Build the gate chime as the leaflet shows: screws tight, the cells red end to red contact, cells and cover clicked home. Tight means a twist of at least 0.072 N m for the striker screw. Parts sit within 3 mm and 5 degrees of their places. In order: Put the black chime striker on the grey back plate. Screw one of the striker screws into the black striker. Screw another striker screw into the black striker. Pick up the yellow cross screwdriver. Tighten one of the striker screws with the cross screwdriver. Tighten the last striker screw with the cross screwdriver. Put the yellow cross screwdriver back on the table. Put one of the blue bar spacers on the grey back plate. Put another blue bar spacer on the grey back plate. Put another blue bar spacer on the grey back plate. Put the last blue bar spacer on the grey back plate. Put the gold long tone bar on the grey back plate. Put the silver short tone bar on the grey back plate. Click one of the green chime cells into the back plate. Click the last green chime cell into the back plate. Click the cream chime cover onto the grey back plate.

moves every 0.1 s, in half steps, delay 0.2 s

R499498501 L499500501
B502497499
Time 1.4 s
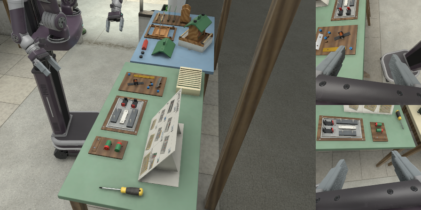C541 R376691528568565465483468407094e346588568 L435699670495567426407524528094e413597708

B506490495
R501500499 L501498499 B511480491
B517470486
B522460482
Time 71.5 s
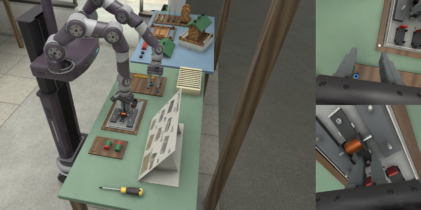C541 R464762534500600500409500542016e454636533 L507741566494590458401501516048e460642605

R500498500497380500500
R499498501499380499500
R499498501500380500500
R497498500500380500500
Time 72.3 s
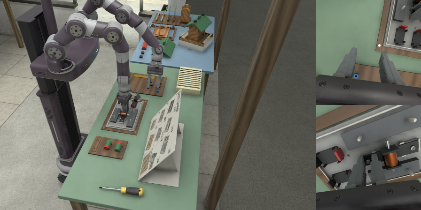C541 R464762534500600500479500402016e454636533 L507740566494590458401501516048e460642605

R497498500500382500500
R497498500500382500500
R497500500500380500500
R497498500499380499500
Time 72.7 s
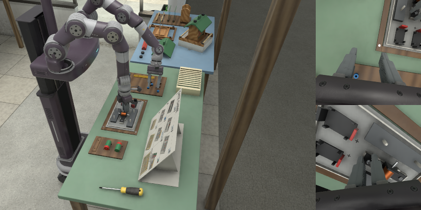C541 R464762534500600501563500422016e454636533 L507740566494590458401501516048e460642605

R497498500499380499500
R497498500499380499500
R497500500499380501500
R497500500499382501500
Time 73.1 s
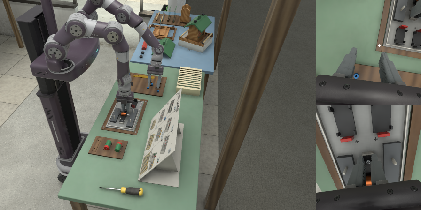C541 R464762534500600501600500500016e454636533 L507740566494590458401501516048e460642605

R496500499500390500500
R496498499499398499500
R497498500499398499500
R497500500500390500500
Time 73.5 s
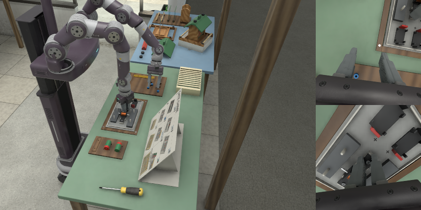C541 R464762534499600500565500576016e455636533 L507741566493590458401501516048e460642605

R497500500499384501500
R499498499499382499500
R499498499499380499500
R499498499499380499500
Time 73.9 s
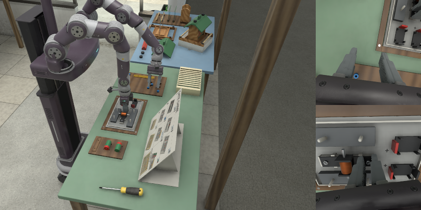C541 R464762534499600500489500599016e455636533 L507740566494590458401501516048e460642605

R500498500497380500500
R500498500497380500500
R500498500499380499500
R497498500500380500500
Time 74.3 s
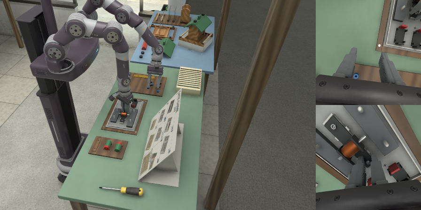C541 R464762534500600499416500554016e454636533 L507740566494590458401501516048e460642605

R499498501500380500500
R499500501499380499500
R497500500499380499500
R497498500499380499500
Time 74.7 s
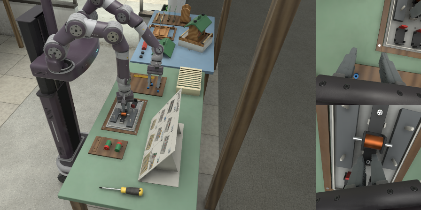C541 R464762534500600500405500468016e454636533 L507740566494590458401501516048e460642605

R500498500500380500500
R500498500500380500500
R497500500499380499500
R497498500499382499500
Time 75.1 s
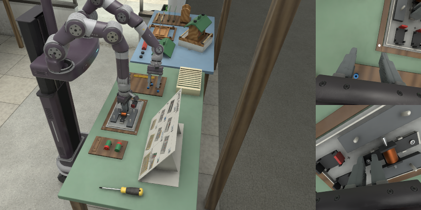C541 R464762534500600500466501406016e454636533 L507740566494590458401501516048e460642605

R497498500499382499500
R497500500500380500500
R497500500500380500500
R497498500499380499500
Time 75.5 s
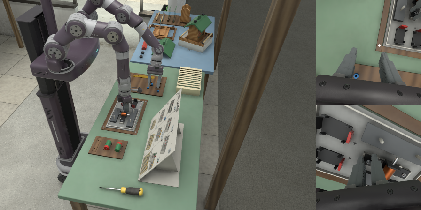C541 R464762534500600501551500414016e454636533 L507740566494590458401501516048e460642605

R497498500499380499500
R497498500497380500500
R497500500499380501500
R497500500500380500500
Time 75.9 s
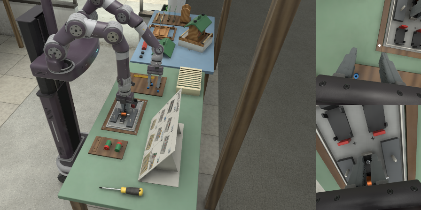C541 R464762534500600501599500486016e454636533 L507741566494590458401501516048e460642605

R496500499500388500500
R496498499500400500500
R497498500500426500500
R499498501499466499500
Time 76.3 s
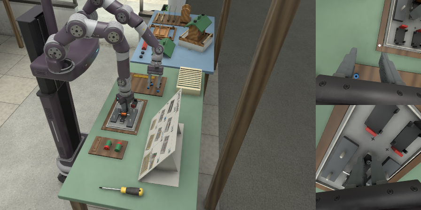C541 R464762534499600500574500567016e455636533 L507741566494590458401501516048e460642605

R497498500499492499500
R497500500500500500500
hold
hold
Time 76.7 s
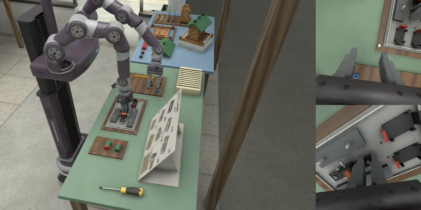C541 R464762534500600500547500588016e456635534 L507740566494590458401501516048e460642605

hold
R497498500500502500484
hold
R497498500500500500500
hold
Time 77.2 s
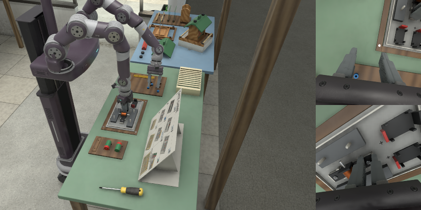C541 R464762534499600500548500588014e455636534 L507740566494590458401501516048e460642605

hold
hold
R497498500500536500500
R497498500500576500500
R497498500501602499500
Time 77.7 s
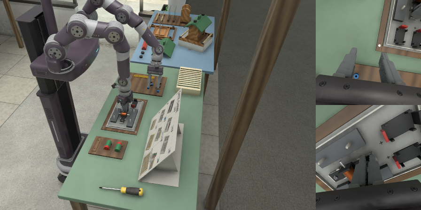C541 R464762534499600500550500586008e455636534 L507740566494590458401501516048e460642605

R500498500501614499500
R499498499503620500500
R499498499501620501500
R497498500500620500500
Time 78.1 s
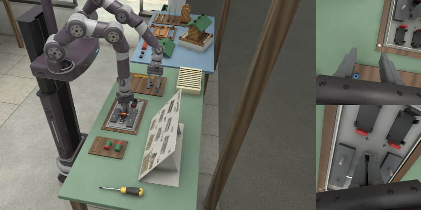C541 R464762534500600500596500527008e455636533 L507740567494590458401501516048e460642605

R497498500500620500500
R497498500501620499500
R497498500501620499500
R497498500500620500500
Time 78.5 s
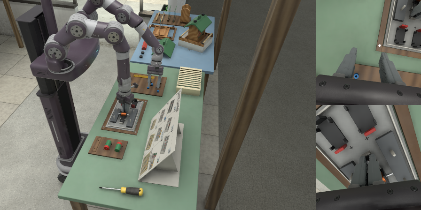C541 R464762534500600501581501441008e455636533 L507741566493590458401501516048e460642605

R496498502501620501500
R496500502501620501500
R494500500500620500500
R494500500500618500500
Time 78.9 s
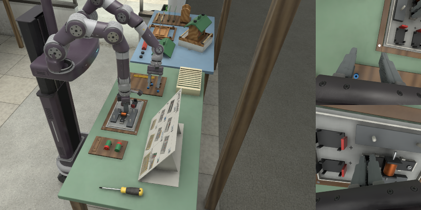C541 R464762534500600500505500400008e454636533 L507741566494590458401501516048e460642605

R494500500503618500500
R496500502503620500500
R496500502501620501500
R496500502501620501500
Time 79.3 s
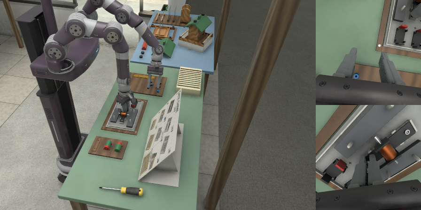C541 R464762533501600500426501433008e454636533 L507741566494590458401501516048e460642605

R496500502500620500500
R496500502500620500500
R497500503501620499500
R497500503501620499500
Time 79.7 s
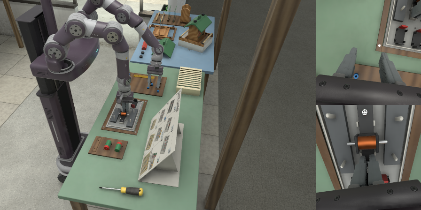C541 R464762533500600499401500516008e454636533 L507740566494590458401501516048e460642605

R497500503503620500500
R499500501503620500500
R499500501501620499500
R499500501500620500500
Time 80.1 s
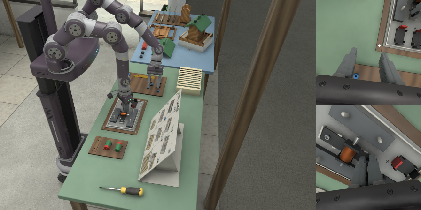C541 R464762534499600500451500587008e453636534 L507740566494591458401501516048e460642605

R496500502500620500500
R496500502500620500500
R499500501500620500500
R499500501501620501500
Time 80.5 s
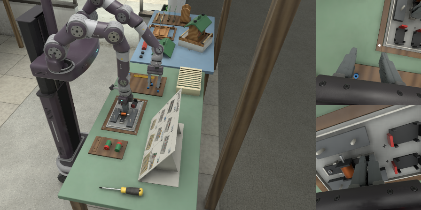C541 R464762534500600500538500593008e455636533 L507741567494590458401501516048e460642605

R499500501503620500500
R497500500501620499500e494502497
R497500500501620499500e499502499
R497500500500620500500
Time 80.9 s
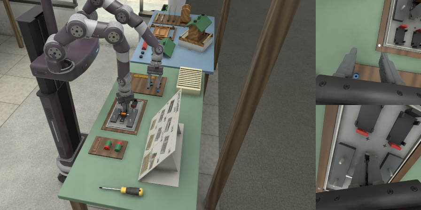C541 R464762534499600500596500529008e455636533 L507740566494590458401501516048e460642605

R497500500503620500500
R497502500503620500500
R497502500500620500500
R497502500500620500500
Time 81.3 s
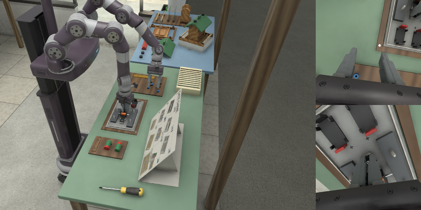C541 R464762534500600501582500443008e455636533 L507741566493590458401501516048e460642605

R497502500501620499500
R497502500501620499500
R496502502503620500500
R496502502503620500500
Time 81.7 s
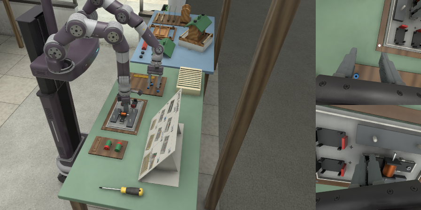C541 R464762534500600500508500400008e454636533 L507741566494590458401501516048e460642605

R496502502501620499500
R496502502501620499500
R496502502503620500500
R496502502503620500500
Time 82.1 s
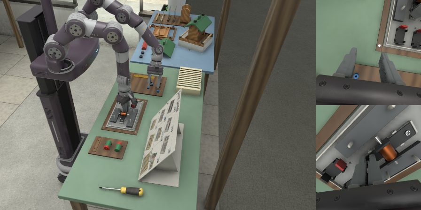C541 R464762533501600499427500431008e454636533 L507740566494590458401501516048e460642605

R496502502501620501500
R496502502501620501500
R497502503500618500500
R497502503501608499500
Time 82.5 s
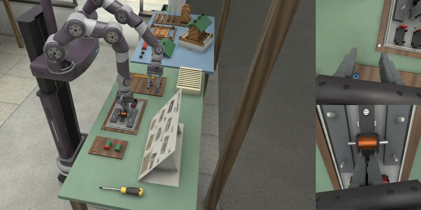C541 R464762533500600499401500514008e454636533 L507740566494591458401501516048e460642605

R497502503501590499500
R499502501501552499500
R499502501500518500500
hold
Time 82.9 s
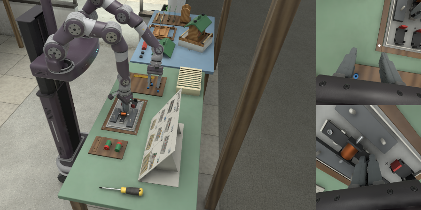C541 R464762534500600499436501577008e453636534 L507740566494591458401501516048e460642605

hold
R499502501501498499510
R499502501501498499508
hold
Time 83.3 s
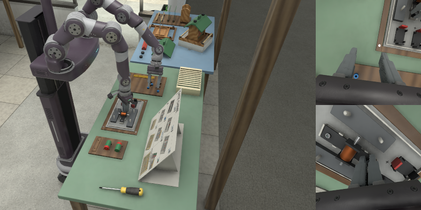C541 R464762534499600499439500579008e453636534 L507740566494590458401501516048e460642605

hold
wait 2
R497498500
R499492499
R500476497
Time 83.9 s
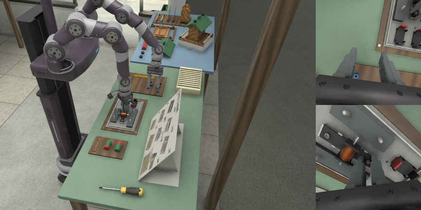C541 R464762534500600500439500579016e454636533 L507740566494590458401501516048e460642605

R497460489
R497452459500502494500
R496452424501502490500
R495462401499490483500
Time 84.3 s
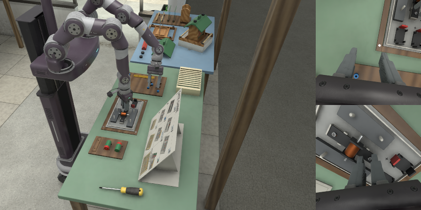C541 R464757532500600500439501579016e453631532 L507741567493590458401501516048e460642605

R497472390495474476500
R498480383489456468500
R498484377481444464500
R499486373471440466500
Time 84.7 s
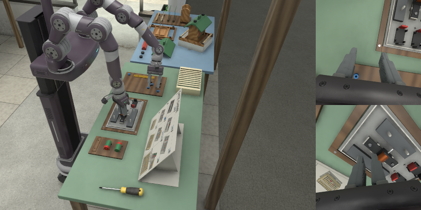C541 R463750511515599500431511571016e442625517 L507740566493590458401500516048e460642605

R499486370464438468500
R498488368458434472500
R498490368452432475500e451526434
R496490370450432481500
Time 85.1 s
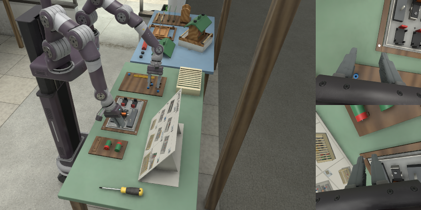C541 R463747485540591495414540530016e425627501 L507740566494590458401501516048e460642605

R496492370445432486500
R495492371441428490500
R494494373439426496500
R495496374439424502500
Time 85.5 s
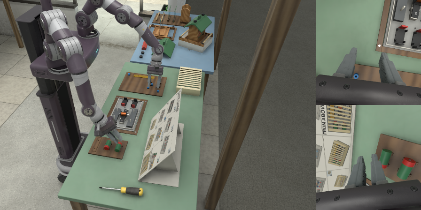C541 R463746458557582488420551470016e416633487 L507740566494591458401501516048e460642605

R497500376441424506500
R497504378445428507500
R496508383451434509500
R500512392462450509500
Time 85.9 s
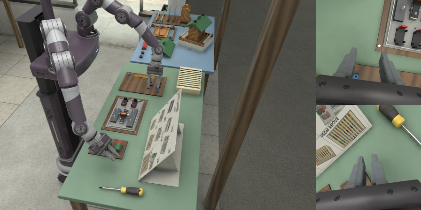C541 R462746431563577489453526416016e411642474 L507740566494591458401501516048e460642605

R508516405474466508500
R518526430483480504500
R525534455490490502500
R526532477496496502500
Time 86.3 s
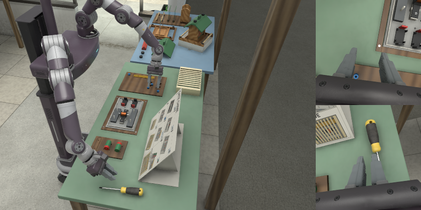C541 R463750409561578492483503401016e410654462 L507740566494591458401501516048e460642605

R521524492497498500500
R514514499499498499500
R506506503
hold
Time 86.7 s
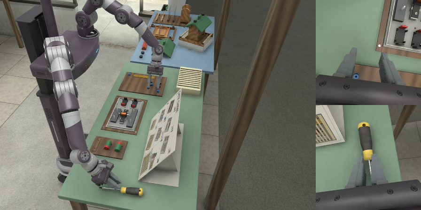C541 R468756404561579493487501401016e413666459 L507741566494591458401501516048e460642605

R500500503
hold
hold
hold
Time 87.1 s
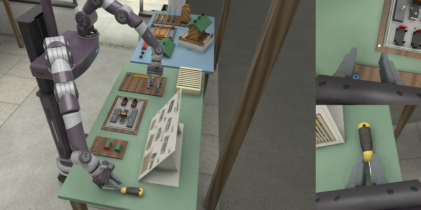C541 R469757404562578493487501401016e413668459 L506740566494591458401501516048e460642605

hold
R497496506
hold
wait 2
R499496501500500500532
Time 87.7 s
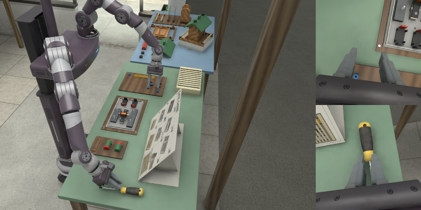C541 R469757405561579493487501401016e413668459 L507740566494591458401501516048e460642605

hold
hold
hold
hold
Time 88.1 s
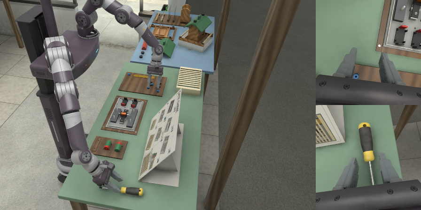C541 R469757404561579493487501401048e413668459 L507740566494591458401501516048e460642605

R503500503
R507504501
R513512501499498499500
R518516501
R521520500
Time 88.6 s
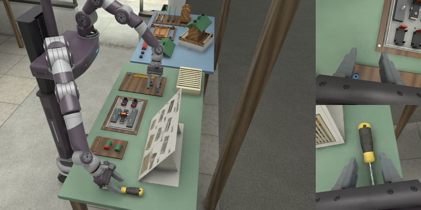C541 R470758404561579493487501401048e414669459 L507740566494591458401501516048e460642605

R520520499
R513516501
R510510501
R506506503
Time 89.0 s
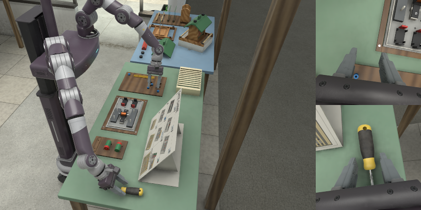C541 R475763404562578493488500401048e416676459 L507740566494591458401501516048e460642605

R503502503
R501498501
hold
hold
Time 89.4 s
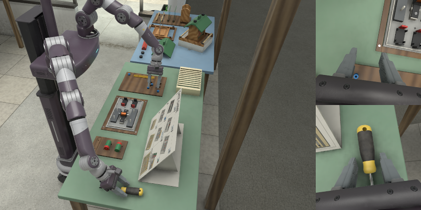C541 R476765403562578493488500401048e416680460 L507740566494591458401501516048e460642605

hold
R497496503500500500471
hold
hold
hold
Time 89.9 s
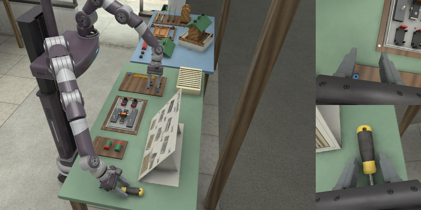C541 R476765403562578493488500401031e417680460 L507740566494591458401501516048e460642605

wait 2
R497494503 L496496504
R497488503 L492494509500498500500
R497472503 L484488521497496503500
R499456504 L475480531495490512500
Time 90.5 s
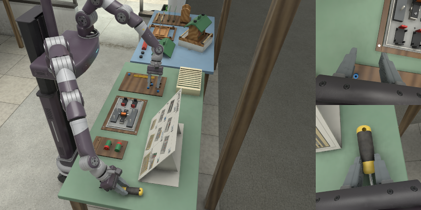C541 R476764403562578493488500401026e417680460 L506740566494591458401501516048e460642605

R499432510 L463470544489476527500
R498416517500496500500 L453464555481462545500
R498412536500492500500 L449460559474452555500
R498420555501490499500 L449458556473446559500
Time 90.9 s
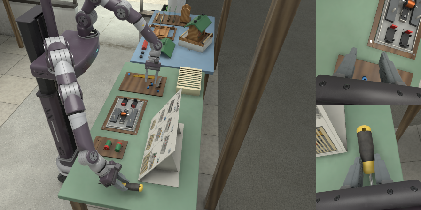C541 R476754404562578492488500401026e417670459 L500736574487587452401488504048e459638610

R500428581501484499500 L452456553473444562500
R499438599504478498500e498422541 L452456553473446562500e503504535
R499448618506470497500 L456456555473446562500
R499458629504464496500 L457458556472446564500
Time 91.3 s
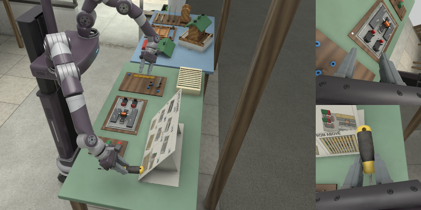C541 R476738417563577498497500400026e417649463 L490727585478567429420446474048e459636623

R498468633504460496500 L457458556472446564500
R500472635504458496500 L460458556475448561500
R498476636505458494500 L463460553478456551500
R497478635505458494500 L466466550482468538500
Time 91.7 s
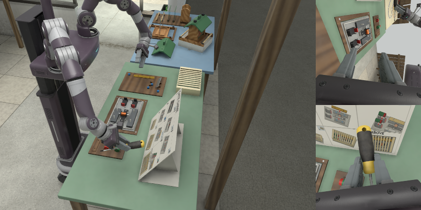C541 R476730443564576516522502402026e416636473 L482718597485542410466413465048e456636637

R495482636507458495500 L472474540490480523500
R495484636507458495500 L480482528495492512500
R497486635505458494500 L488490516499498504500
R495488636504458496500 L493494507
